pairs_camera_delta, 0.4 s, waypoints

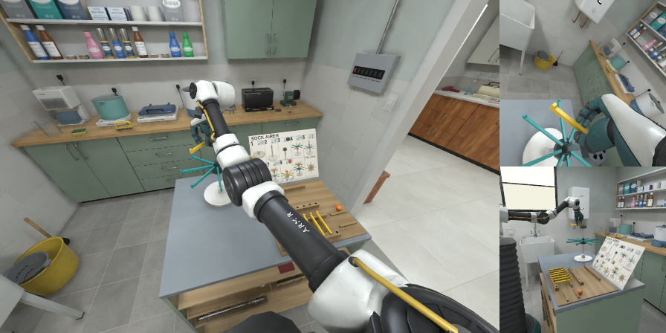R -189 -100 687, 1 77 64, -90 -27 34, 13, tips 15 33 125, 24 63 125, 6 61 126, -10 43 56, -22 42 51. Base. Camera 692, 0 -80 -60

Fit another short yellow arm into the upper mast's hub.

position x=+11 y=-19 z=-22 rotation rx=-0.3 ry=-1.6 rz=+1.6 grip=+2 thumb thumb_x=+0 thumb_y=-2 thumb_z=+0 index index_x=+0 index_y=-1 index_z=+0 middle middle_x=+0 middle_y=+1 middle_z=+0 ring ring_x=+0 ring_y=-2 ring_z=+8 little little_x=+0 little_y=-2 little_z=+5 | base forward=+0 left=+0 turn_left=+0.0
